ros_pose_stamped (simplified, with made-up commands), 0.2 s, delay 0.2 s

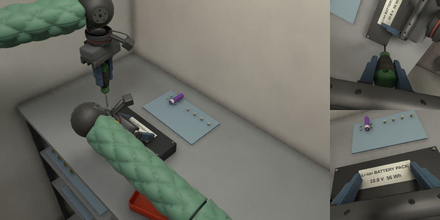R 826 -86 56, 61 -44 -65, -59 -81 0, 100. L 872 20 193, 0 0 -100, -92 40 0, 32. Base. Camera 208 -236 698, 74 8 -67, 14 -99 4
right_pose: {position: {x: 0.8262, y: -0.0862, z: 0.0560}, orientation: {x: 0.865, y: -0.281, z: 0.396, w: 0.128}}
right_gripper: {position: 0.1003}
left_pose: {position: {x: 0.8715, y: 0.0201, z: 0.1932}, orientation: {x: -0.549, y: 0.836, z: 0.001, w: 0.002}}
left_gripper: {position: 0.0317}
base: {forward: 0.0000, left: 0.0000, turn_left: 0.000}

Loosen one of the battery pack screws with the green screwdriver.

right_pose: {position: {x: 0.8263, y: -0.0864, z: 0.0516}, orientation: {x: 0.866, y: -0.281, z: 0.393, w: 0.127}}
left_pose: {position: {x: 0.8739, y: 0.0213, z: 0.1907}, orientation: {x: -0.869, y: 0.495, z: 0.001, w: 0.000}}
left_gripper: {position: 0.0002}
